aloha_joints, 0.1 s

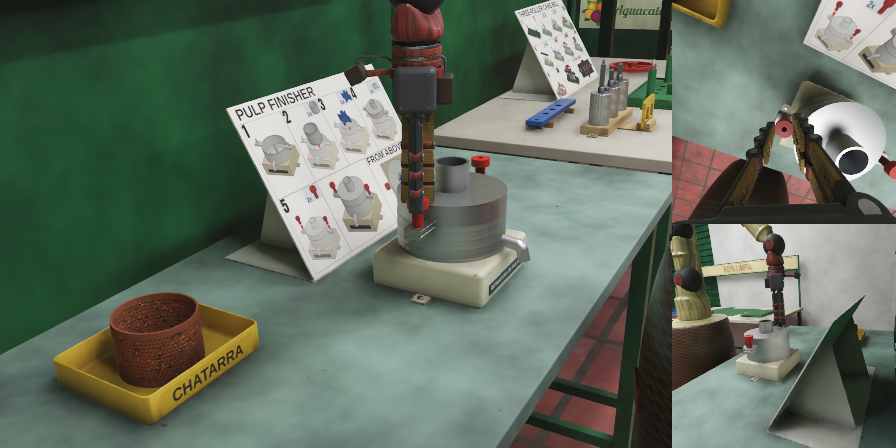R joints 14 1 34 103 0 41 158, 496 -115 170, 1 0 -100, 14 -99 0, 29. Torso joints 268. Base. Camera 311 825 510, 29 -88 -37, -96 -29 -5
[0.245, 0.014, 0.600, 1.801, 0.000, 0.714, 2.760, 0.22, 0.268, 0.000, 0.000, 0.000]

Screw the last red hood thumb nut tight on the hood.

[0.244, 0.019, 0.598, 1.797, -0.003, 0.724, 2.762, 0.32, 0.268, 0.000, 0.000, 0.000]
